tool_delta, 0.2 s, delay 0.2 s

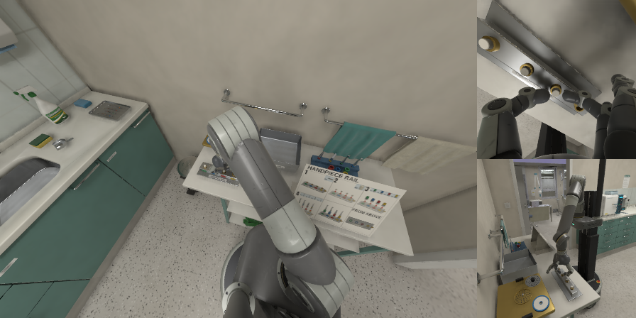R -88 851 499, 0 100 0, 95 0 32, 21, tips 0 -24 157, 30 106 171, 0 20 160, -30 106 171. Base. Camera 904, 0 82 57, 100 0 0

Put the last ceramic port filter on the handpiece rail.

R494521467500500502501t500499500i500517487m500500500r500517487 B500500500
